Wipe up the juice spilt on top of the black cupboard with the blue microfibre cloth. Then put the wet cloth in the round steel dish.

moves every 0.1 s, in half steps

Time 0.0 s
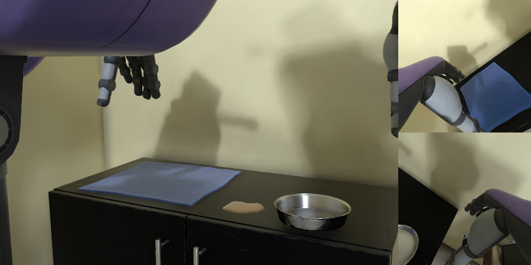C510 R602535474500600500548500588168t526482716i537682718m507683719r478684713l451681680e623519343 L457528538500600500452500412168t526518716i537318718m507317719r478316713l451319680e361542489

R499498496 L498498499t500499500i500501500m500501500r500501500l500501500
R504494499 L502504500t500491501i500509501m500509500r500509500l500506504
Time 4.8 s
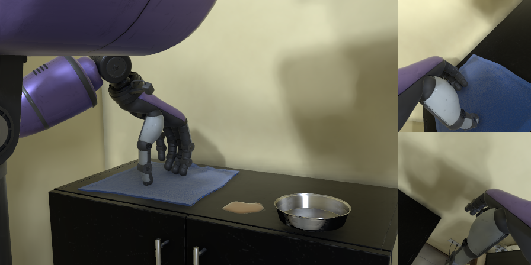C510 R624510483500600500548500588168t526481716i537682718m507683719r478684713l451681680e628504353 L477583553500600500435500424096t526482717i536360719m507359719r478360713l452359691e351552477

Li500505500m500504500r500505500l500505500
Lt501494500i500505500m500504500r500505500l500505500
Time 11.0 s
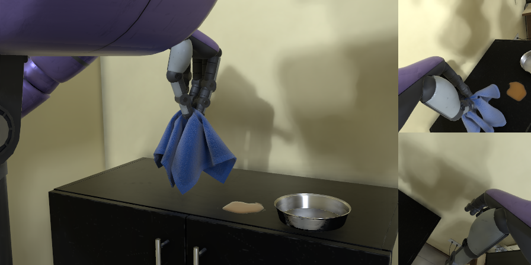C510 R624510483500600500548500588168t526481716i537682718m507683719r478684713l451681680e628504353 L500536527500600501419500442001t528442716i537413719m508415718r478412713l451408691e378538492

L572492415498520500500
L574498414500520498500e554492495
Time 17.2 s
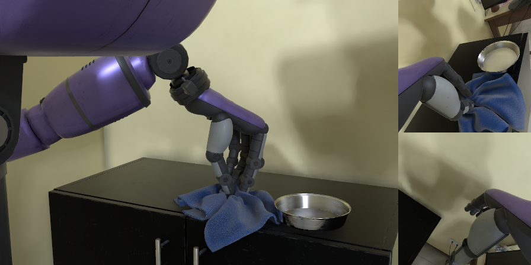C510 R624510483500600500548500588168t526481716i537682718m507683719r478684713l451681680e628504353 L522578503502600500407502463001t528441716i537413719m508416718r478412713l451408691e378550479

L494498475
hold
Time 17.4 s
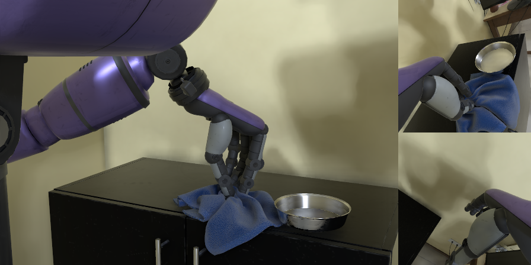C510 R624510483500600500548500588168t526481716i537682718m507683719r478684713l451681680e628504353 L522578501501600501407501463001t528441716i537413719m508416718r478412713l451408691e377551478

hold
hold
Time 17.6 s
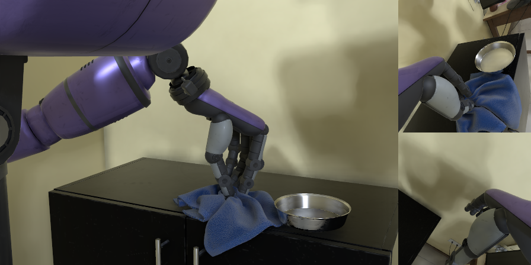C510 R624510483500600500548500588168t526481716i537682718m507683719r478684713l451681680e628504353 L522579501500600500407500463001t528441716i537413719m508416718r478412713l451408691e378551478

hold
hold
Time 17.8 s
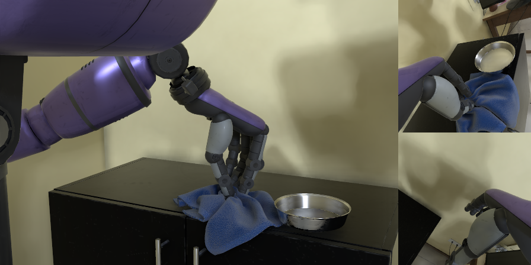C510 R624510483500600500548500588168t526481716i537682718m507683719r478684713l451681680e628504353 L522578501500600500407500463001t528441716i537413719m508416718r478412713l451408691e378551479

L499500496
hold
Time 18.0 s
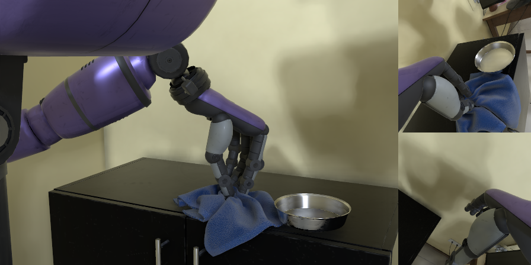C510 R624510483500600500548500588168t526481716i537682718m507683719r478684713l451681680e628504353 L522579501500600500407500463001t528441716i537413719m508416718r478412713l451408691e378551479

hold
hold
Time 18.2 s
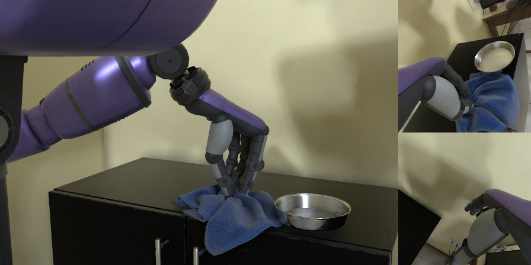C510 R624510483500600500548500588168t526481716i537682718m507683719r478684713l451681680e628504353 L522579501500600500407500463001t528441716i537413719m508416718r478412713l451408691e378551478

hold
hold
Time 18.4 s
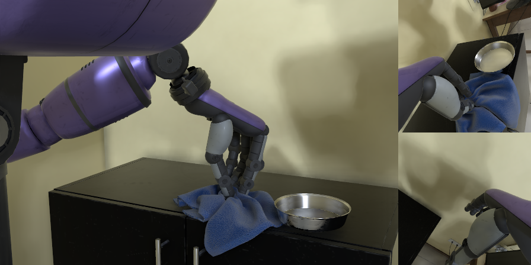C510 R624510483500600500548500588168t526481716i537682718m507683719r478684713l451681680e628504353 L522579501500600500407500463001t528441716i537413719m508416718r478412713l451408691e378551478

hold
L499486496
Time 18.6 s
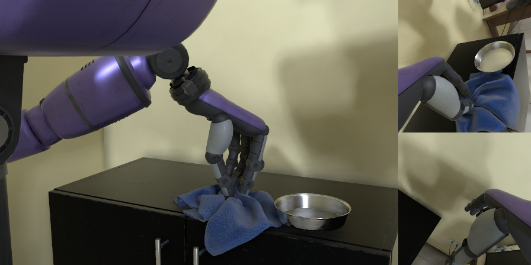C510 R624510483500600500548500588168t526481716i537682718m507683719r478684713l451681680e628504353 L522579501500600500407500463001t528441716i537413719m508416718r478412713l451408691e378551478

L501472496
L505446497500502500500
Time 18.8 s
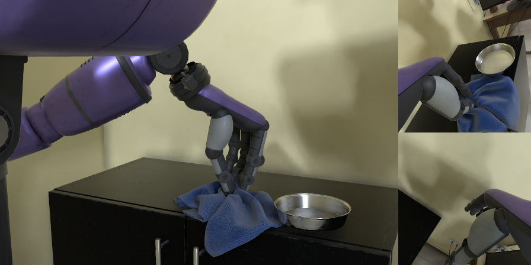C510 R624510483500600500548500588168t526481716i537682718m507683719r478684713l451681680e628504353 L522576500500600500407500463001t528441716i537413719m508416718r478412713l451408691e379550479

L505426495500504502500
L507406496500504502500
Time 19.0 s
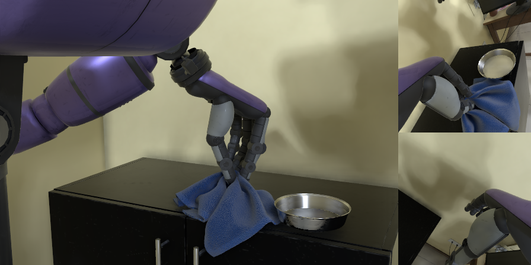C510 R624510483500600500548500588168t526481716i537682718m507683719r478684713l451681680e628504353 L523567500500600500406500465001t528441716i537413719m508416717r478412713l451408691e382548481

L507398494500504502500
L507394494498504500500
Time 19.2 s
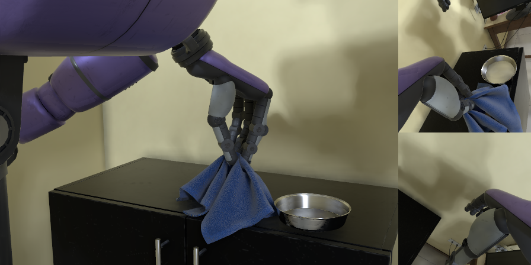C510 R624510483500600500548500588168t526481716i537682718m507683719r478684713l451681680e628504353 L524556500501600501406501466001t528441716i537413719m508416717r478412713l451408691e386544485

L509394494498506500500e540430556
L516398490e539414567
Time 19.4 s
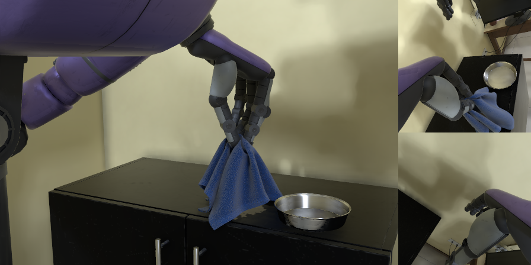C510 R624510483500600500548500588168t526481716i537682718m507683719r478684713l451681680e628504353 L525545499501600500405501467001t528441716i537413719m508416717r478412713l451408691e389538490

L524400488500504502500e551420551
L540412476499506502500e561424539
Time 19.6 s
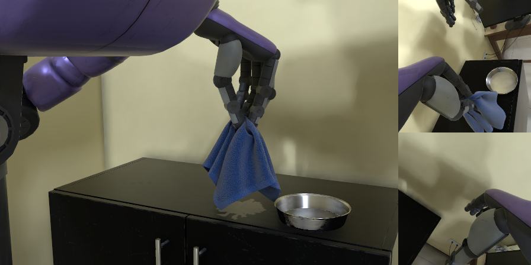C510 R624510483500600500548500588168t526481716i537682718m507683719r478684713l451681680e629504353 L527537498500600500405500468001t529441716i537413719m508416717r478412713l451408691e394530496

L556422468498508500500e559414541
L571440462500510500500e555406540
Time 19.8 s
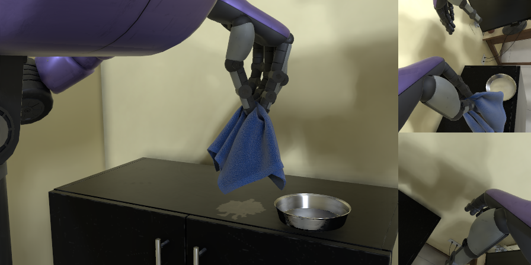C510 R624510483500600500548500588168t526481716i537682718m507683719r478684713l451681680e629504353 L535528494499600500404499472001t529441716i537413719m508416717r478412713l451408691e401520500

L582458458500510498500e562426520
L588472454500510498500
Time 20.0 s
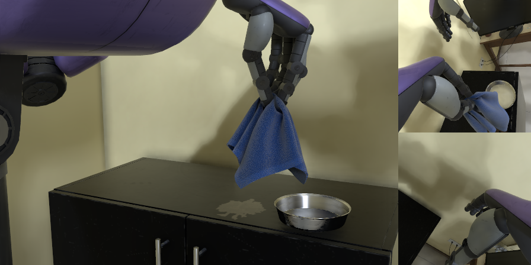C510 R624510483500600500548500588168t526481716i537682718m507683719r478684713l451681680e628504353 L544524490498600500403498476001t529441716i537413719m508416717r478412713l451408691e408511503

L589484450499510496500
L584488455501508494500
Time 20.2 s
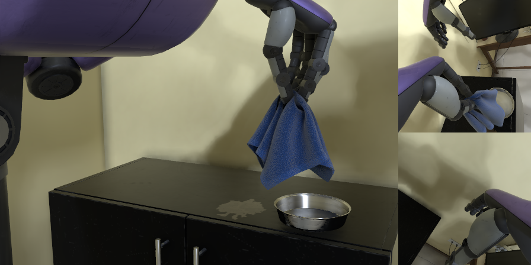C510 R624510483500600500548500588168t526481716i537682718m507683719r478684713l451681680e628504353 L553523485497600499402496479001t529441716i537413719m508416717r478412713l451408691e417507501

L573492460502506493500
L553492471502504491500
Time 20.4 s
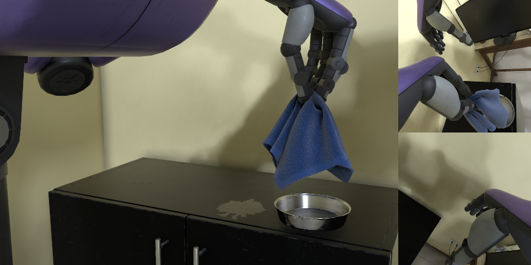C510 R624510483500600500548500588168t526481716i537682718m507683719r478684713l451681680e629504353 L561522481497600500402497482001t529441716i537413719m508416717r478412713l451408691e425504498

L532494480
L514498490501500494500
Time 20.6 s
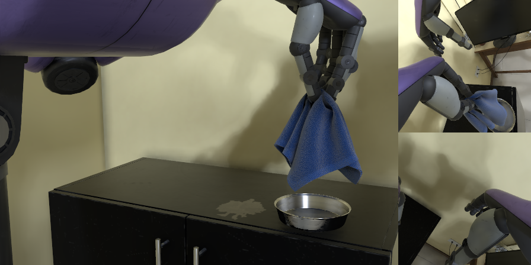C510 R624510483500600500548500588168t526481716i537682718m507683719r478684713l451681680e629504353 L564522479498600500402498482001t529441716i537413719m508416717r478412713l451408691e428503496

hold
hold
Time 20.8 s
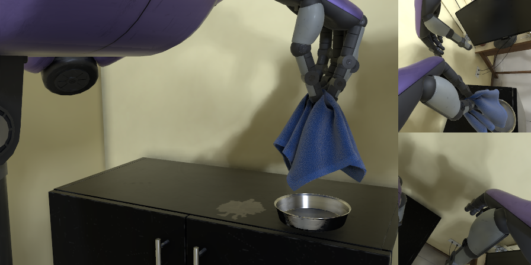C510 R624510483500600500548500588168t526481716i537682718m507683719r478684713l451681680e628504353 L564522479499600500402499482001t529441716i537413719m508416717r478412713l451408691e428504496

L498498499499500496500
hold
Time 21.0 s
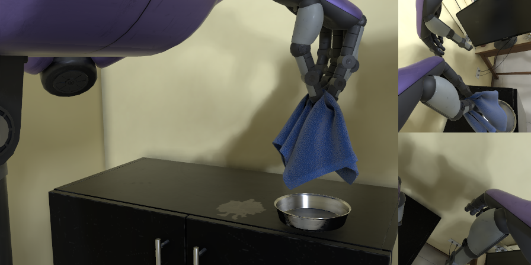C510 R624510483500600500548500588168t526481716i537682718m507683719r478684713l451681680e629504353 L564522479500600500402500482001t529441716i537413719m508416717r478412713l451408691e427505496

hold
hold
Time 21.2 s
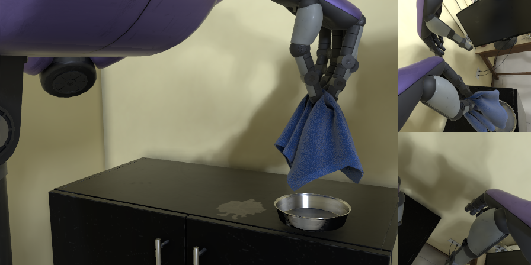C510 R624510483500600500548500588168t526481716i537682718m507683719r478684713l451681680e628504353 L564522479500600500402500482001t529441716i537413719m508416717r478412713l451408691e427505496

hold
hold
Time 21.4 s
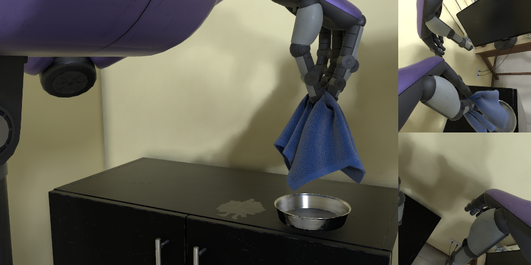C510 R624510483500600500548500588168t526481716i537682718m507683719r478684713l451681680e629504353 L564522479500600500402500482001t529441716i537413719m508416717r478412713l451408691e427505496

hold
L499498496
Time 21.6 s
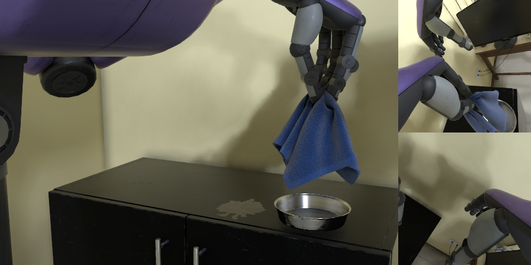C510 R624510483500600500548500588168t526481716i537682718m507683719r478684713l451681680e628504353 L564522480500600500402500482001t529441716i537413719m508416717r478412713l451408691e427505496

hold
hold
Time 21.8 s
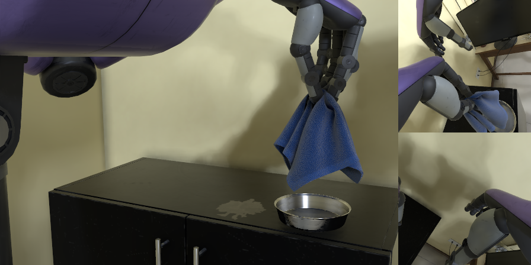C510 R624510483500600500548500588168t526481716i537682718m507683719r478684713l451681680e628504353 L564522479500600500402500482001t529441716i537413719m508416717r478412713l451408691e427505496

hold
hold
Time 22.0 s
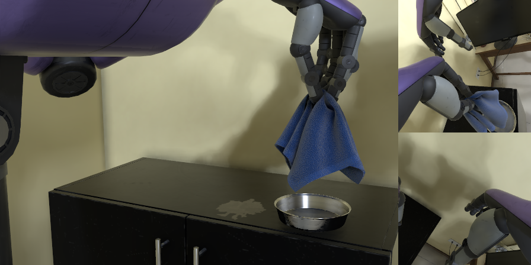C510 R624510483500600500548500588168t526481716i537682718m507683719r478684713l451681680e628504353 L564522479500600500402500482001t529441716i537413719m508416717r478412713l451408691e427505496

hold
hold
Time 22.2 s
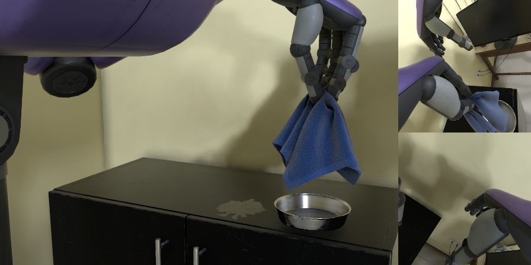C510 R624510483500600500548500588168t526481716i537682718m507683719r478684713l451681680e628504353 L564522479500600500402500482001t529441716i537413719m508416717r478412713l451408691e427505496

hold
hold
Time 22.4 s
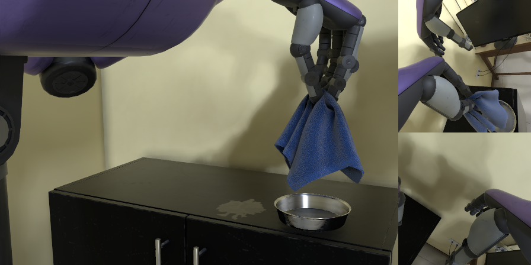C510 R624510483500600500548500588168t526481716i537682718m507683719r478684713l451681680e628504353 L564522479500600500402500482001t529441716i537413719m508416717r478412713l451408691e427505496

hold
hold
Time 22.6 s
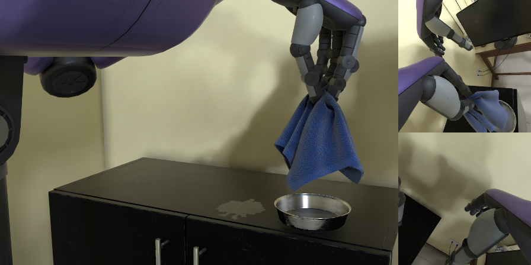C510 R624510483500600500548500588168t526481716i537682718m507683719r478684713l451681680e628504353 L564522479500600500402500482001t529441716i537413719m508416717r478412713l451408691e427505496

hold
hold
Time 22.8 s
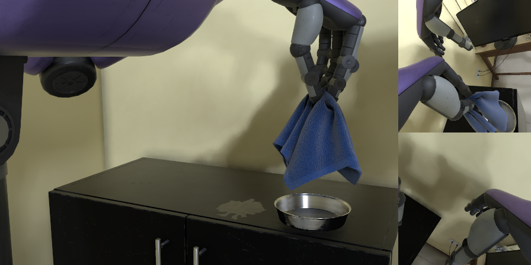C510 R624510483500600500548500588168t526481716i537682718m507683719r478684713l451681680e628504353 L564522479500600500402500482001t529441716i537413719m508416717r478412713l451408691e427505496

hold
hold
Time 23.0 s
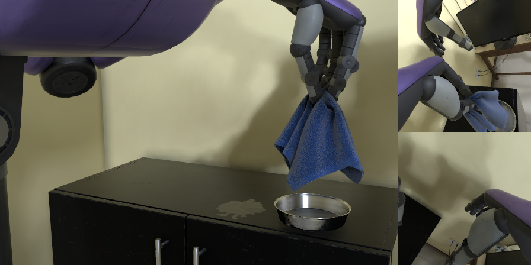C510 R624510483500600500548500588168t526481716i537682718m507683719r478684713l451681680e628504353 L564522479500600500402500482001t529441716i537413719m508416717r478412713l451408691e427505496

hold
L502510501
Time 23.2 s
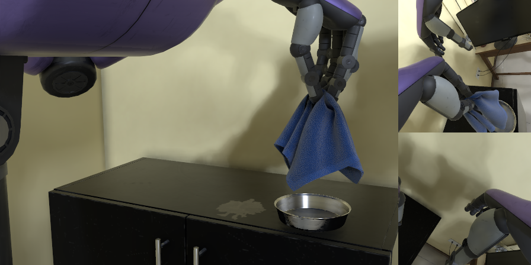C510 R624510483500600500548500588168t526481716i537682718m507683719r478684713l451681680e628504353 L564522479500600500402500482001t529441716i537413719m508416717r478412713l451408691e427505496

L507524504
L515546505
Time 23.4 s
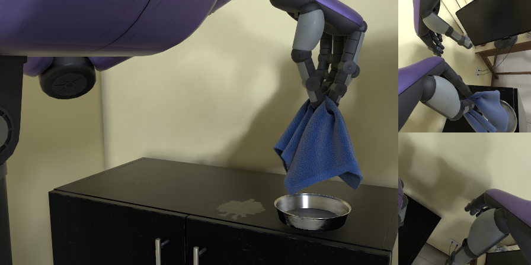C510 R624510483500600500548500588168t526481716i537682718m507683719r478684713l451681680e628504353 L566526480500600500402500482001t529441716i537413719m508416717r478412713l451408691e427506495

L524554498e504516489
L529544468e510492498
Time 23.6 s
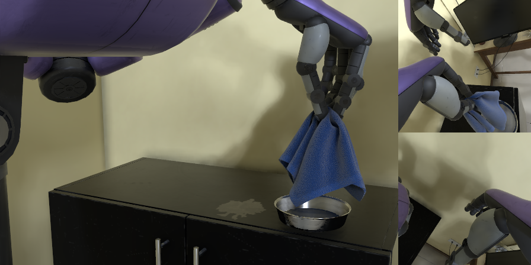C510 R624511483500600500548500588168t526481716i537682718m507683719r478684713l451681680e629504353 L568532480499600499402499482001t529441716i537413719m508416717r478412713l451408691e427508494

L528520438e514464509
L508504420e508464515
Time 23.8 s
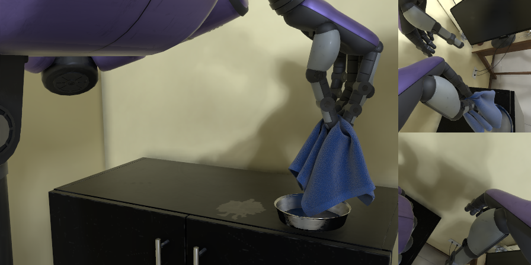C510 R624510483500600500548500588168t526481716i537682718m507683719r478684713l451681680e628504353 L571534473499600499402499482001t529441716i537413719m508416717r478412713l451408691e429504495

L482502418e496490507
L455504431
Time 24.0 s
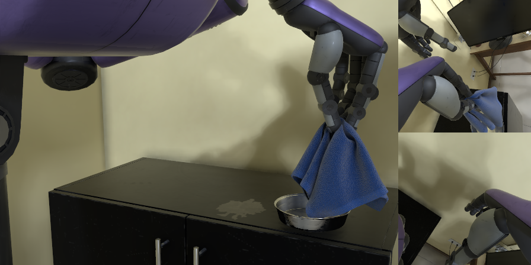C510 R624510483500600500548500588168t526481716i537682718m507683719r478684713l451681680e628504353 L569535465500600501402500481001t529441716i537413719m508416717r478412713l451408691e428502496

L436504446
L424506467
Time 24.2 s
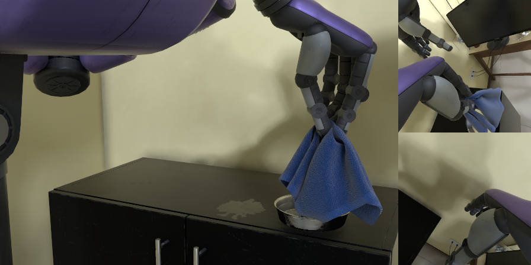C510 R624510483500600500548500588168t526481716i537682718m507683719r478684713l451681680e628504353 L562535460502600501402502481001t529441716i537413719m508416717r478412713l451408691e424505497

L421506486
L421506513
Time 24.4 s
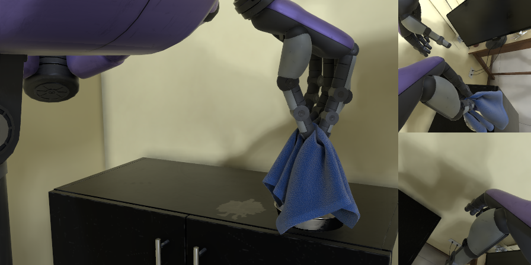C510 R624510483500600500548500588168t526481716i537682718m507683719r478684713l451681680e628504353 L553536460503600501402503481001t529441716i537413719m508416717r478412713l451408691e418509499

L426506536
L442506557
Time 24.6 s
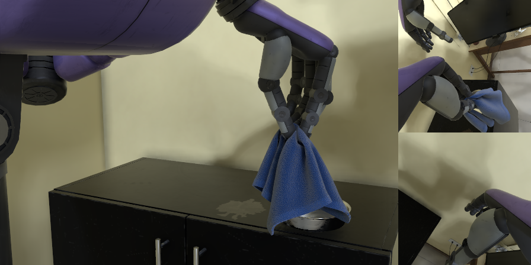C510 R624510483500600500548500588168t526481716i537682718m507683719r478684713l451681680e628504353 L546537464503600501402503481001t529441716i537413719m508416717r478412713l451408691e410511502

L461504571498502507500
L486504577
